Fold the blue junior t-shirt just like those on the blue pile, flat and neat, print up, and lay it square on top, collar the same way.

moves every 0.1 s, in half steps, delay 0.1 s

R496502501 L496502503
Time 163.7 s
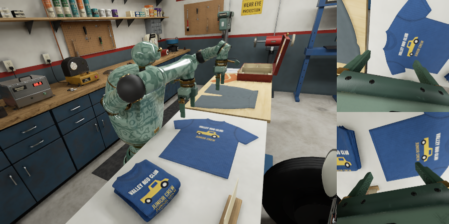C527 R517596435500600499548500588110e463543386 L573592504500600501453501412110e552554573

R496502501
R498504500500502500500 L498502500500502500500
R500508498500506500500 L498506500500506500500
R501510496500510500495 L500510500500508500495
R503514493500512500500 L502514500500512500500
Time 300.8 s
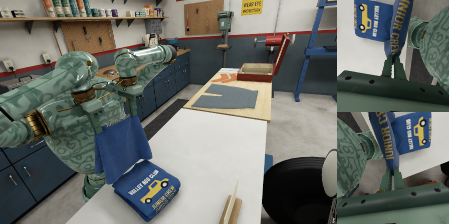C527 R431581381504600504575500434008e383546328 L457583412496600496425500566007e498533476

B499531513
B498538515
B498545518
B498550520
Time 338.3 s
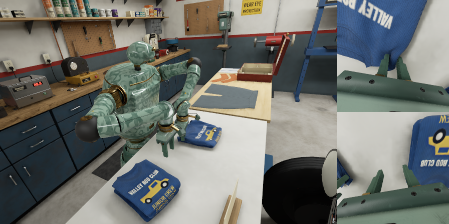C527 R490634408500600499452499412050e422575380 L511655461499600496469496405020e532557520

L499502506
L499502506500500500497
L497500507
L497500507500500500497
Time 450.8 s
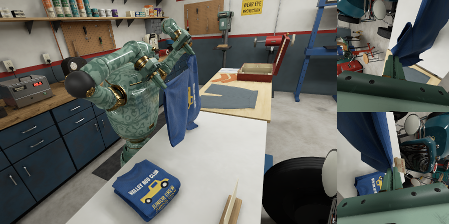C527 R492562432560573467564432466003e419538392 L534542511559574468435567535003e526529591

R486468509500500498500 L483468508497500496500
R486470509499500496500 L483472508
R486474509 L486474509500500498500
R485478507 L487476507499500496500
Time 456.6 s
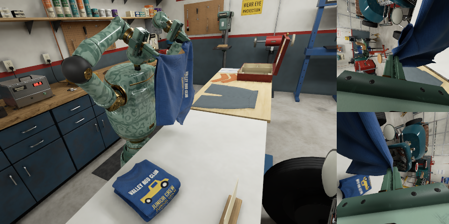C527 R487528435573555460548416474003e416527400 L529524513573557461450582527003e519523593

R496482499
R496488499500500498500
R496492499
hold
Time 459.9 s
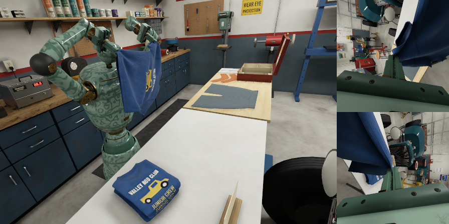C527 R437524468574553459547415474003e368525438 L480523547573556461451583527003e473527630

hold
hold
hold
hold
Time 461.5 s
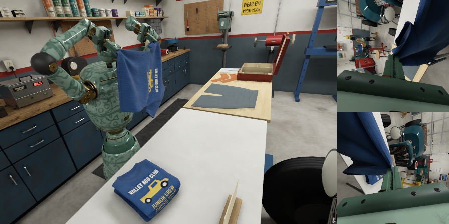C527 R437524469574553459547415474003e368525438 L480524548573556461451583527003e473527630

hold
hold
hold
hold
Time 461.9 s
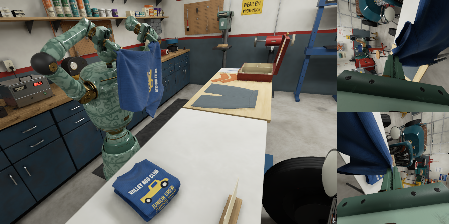C527 R437524469574553459547415474003e368525438 L480524548573556461451583527003e473527630

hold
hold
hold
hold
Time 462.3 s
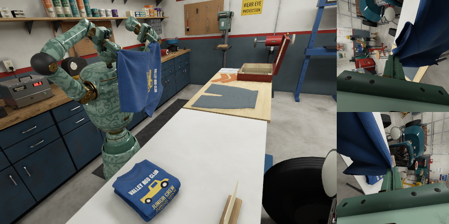C527 R437524469574553459547415474003e368525438 L480524548573556461451583527003e473527630

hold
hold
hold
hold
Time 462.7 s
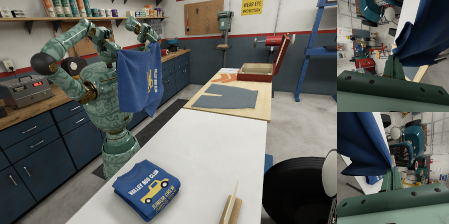C527 R437524469574553459547415474003e368525438 L480524548573556461451583527003e473527630

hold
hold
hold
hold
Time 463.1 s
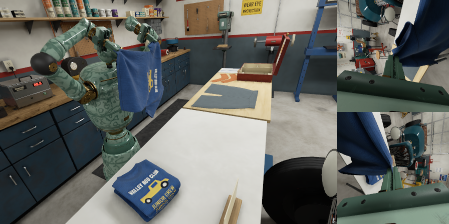C527 R437524469574553459547415474003e368525438 L480524548573556461451583527003e473527630

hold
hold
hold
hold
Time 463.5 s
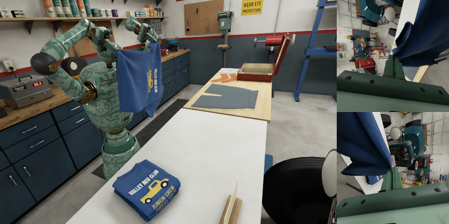C527 R437524469574553459547415474003e368525438 L480524548573556461451583527003e473527630

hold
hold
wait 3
R499506504500500502500 L499508504500500502500
R499514504503500505500 L499516504503500505500
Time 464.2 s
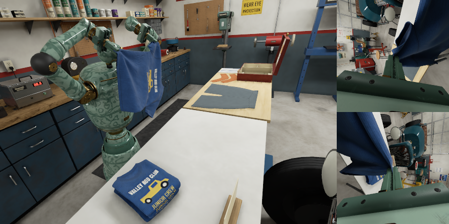C527 R437524469574553459547415474003e368525438 L480524548573556461451583527003e473527630

R501526504506500509500 L499526504504500509500
R501536504507500513500 L499538504507500513500
R501544504508500517500 L501548504510500516500
R501554504510500520500 L501556504510500518500
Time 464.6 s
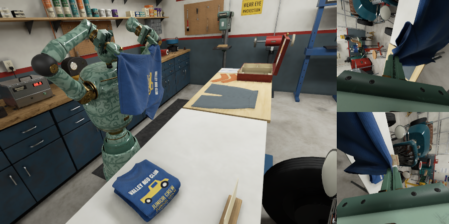C527 R437529469570559461552420471003e370526437 L480529548569562463446579530003e473528630

R500560502513500524500 L501560504510500520500
R500562502513500524500 L501564504511500522500
R501564504513498524500 L501566504511500524500
R501564504513498524500 L499564504511500524500
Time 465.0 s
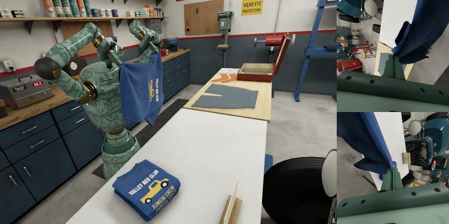C527 R438542469559573467564432465003e373530434 L480542547559574468435567536003e476531630

R501562504513500524500 L499564504513500522500
R499558504513500522500 L501558504510500520500e526508458
R499554504510500520500 L501556504510500518500
R503552504510500518500 L501554504510500518500
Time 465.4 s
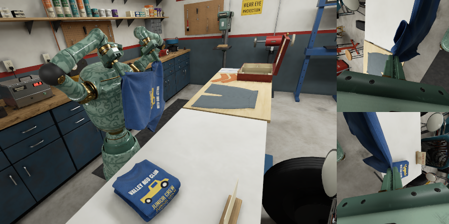C527 R438555469546585475575448459003e378535430 L480555547546586475425552540003e480535629

R503552504510500516500 L501552504510500516500
R500552502508500517500 L501552504508500517500
R500552502508500517500 L503554504508500517500
R503554504510500516500 L503554504510500516500
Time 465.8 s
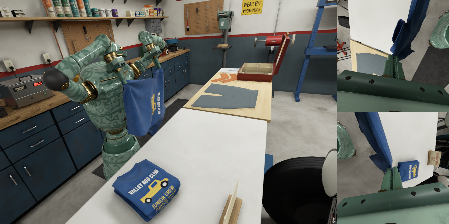C527 R438567468534592481581461456003e382541427 L481567547534592482419538544003e485539627

R503554504510500516500 L502556502510500516500
R502554502510500516500 L502554502508500517500
R502554502510500516500 L502554502508500517500
R505554503510500518500 L504554501510500518500
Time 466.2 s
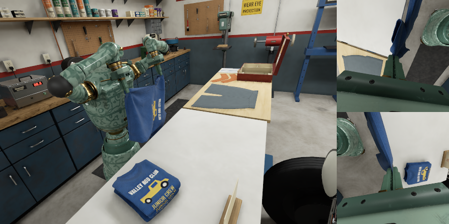C527 R439579468522597488585475454003e385547425 L481579547522597488415525546003e489545625

R504552501510500520500 L504554501510500520500
R504552501510500518500 L504554501510500518500
R506554501507500513500 L506554501507500513500
R506554501 L508554500504500507500
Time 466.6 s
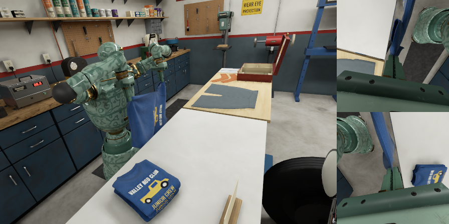C527 R440590467508600496588491453003e388554423 L482591546508600496412509547003e492551622

R508554500501500504500 L510556500501500504500e523536463
R512554498503500504500 L510556498501500504500
R516554497503500504500 L514554497501500504500
R515552495503500504500 L515552495501500504500
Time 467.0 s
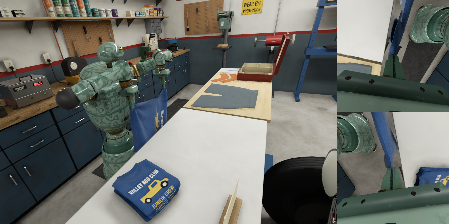C527 R442602466504600498588496453003e390561421 L484603545503600498412504547003e496560621

R515548495501500504500 L515550495503500504500
R517544494501500504500 L517544494
R521540492500500498500 L521540492498500498500
R523538491496500493500 L524536489495500495500
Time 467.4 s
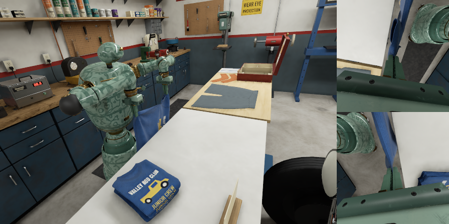C527 R445613464500600499588499453003e392566421 L488613543501600500412501547003e498567619

R526536488494500491500 L530534486494500491500
R530534486496500491500 L533532483496500491500
R535532483496500491500 L537532482496500491500
R537532480496500491500 L541530479494500491500
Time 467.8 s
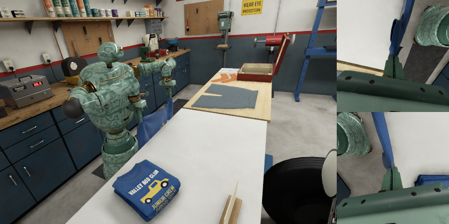C527 R451621461506600497588493453003e393570420 L494621539506600497412507547003e499573617

R537528482494500493500 L543526479494500491500
R537526482494500493500 L542524477494500493500
R535524483496500491500 L540522477494500493500
R535522481496500491500 L541520479496500491500
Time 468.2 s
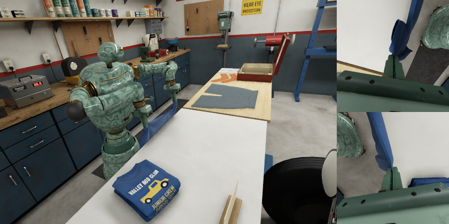C527 R459627456511599493587487453003e395574421 L503627534512599494413513547003e500578614

R535518483496500491500 L541518479494500489500
R535516483494500489500 L540516477494500489500
R533516483494500489500 L541514479494500489500
R535516483494500489500e498526498 L542512477494500489500
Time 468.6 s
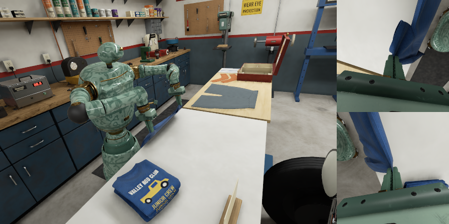C527 R467632451518598490586479454003e397576421 L512631528518598490414521546003e501582610

R535516483494500489500 L542512477494500489500
R535514483496500489500 L542514477494500489500
R533512481496500491500 L542512477494500489500
R533512481494500491500 L542510477494500489500
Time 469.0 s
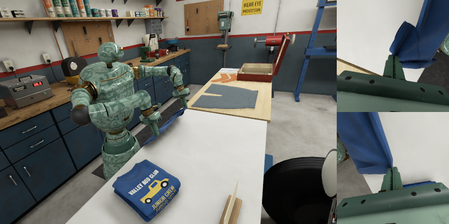C527 R475635446526596486584471455003e398580422 L522633523525596487416529546003e501586606

R533512483494500489500 L542510477494500491500
R534510485494500489500 L542510477494500491500
R532510485496500491500 L540510475494500489500
R529510484496500491500 L538508478494500489500
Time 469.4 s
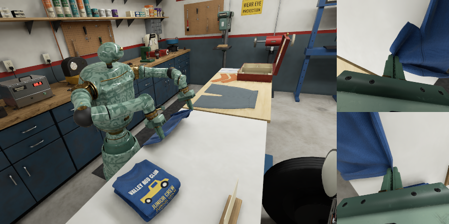C527 R482638442532593482582463456003e400582423 L531635517531593483418536544003e501589601

R529508484494500491500 L538508478494500491500
R529508484494500491500 L540508477494500491500
R529510484496500491500 L540510477494500491500
R529510484496500491500 L542510475494500491500
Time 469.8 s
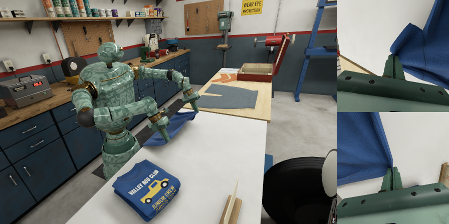C527 R489640437538590479580457458003e402585424 L540637511538590480420543543003e501591596

R531508483494500491500 L543508473496500489500
R531508483494500491500 L543508473496500489500
R529508484496500491500 L542508475494500491500
R527506484496502491500 L540508475494500491500
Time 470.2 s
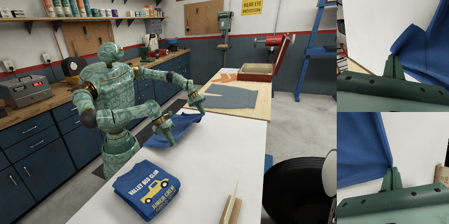C527 R496642433543587476577451459003e405587426 L550639504543587477424549542003e500593588

R525506485496500491500 L536506478494500491500
R522506487496500493500 L531506481494500493500
R518504490497500495500 L527504484496500493500
R515504493497500495500 L520504488497500495500
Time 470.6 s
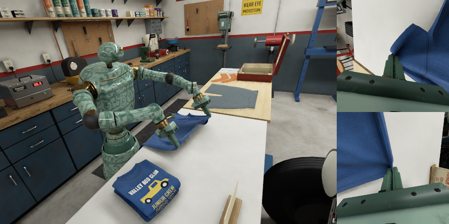C527 R502643429548584474574445460003e406589427 L558641499548584474426554540003e498594581

R511504496 L513502493497500496500
R506502499497500496500 L508502498
L502500502498500498500
R499500504
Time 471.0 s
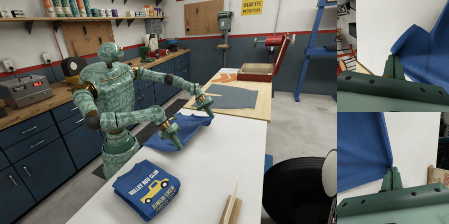C527 R505644427551582473572443461003e407590428 L562641496550582473428557539003e497594576

L497502505500500498500
hold
hold
hold
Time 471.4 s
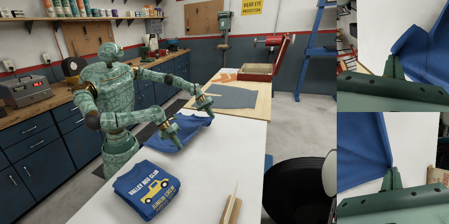C527 R505644427551582473572442461003e407591428 L563642496550582472428557539003e497594576

hold
L497500507
R499498506
hold
L497500505
hold
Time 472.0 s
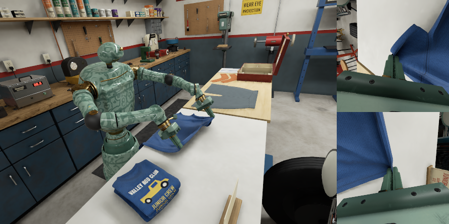C527 R505643427551582473572442461003e407590428 L563642496550582472428558539003e497594577

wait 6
L497500505 B501500500
B502500500
B504500500
B505500500
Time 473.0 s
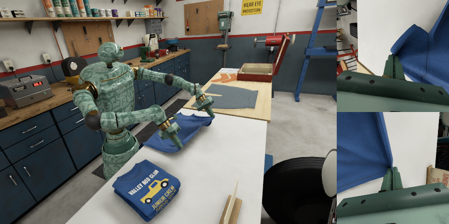C527 R505643427551582473572442461003e408590428 L563641496550582472428558539003e497594576

B506500500
B508500500
B509500500
R500502502 B510499500
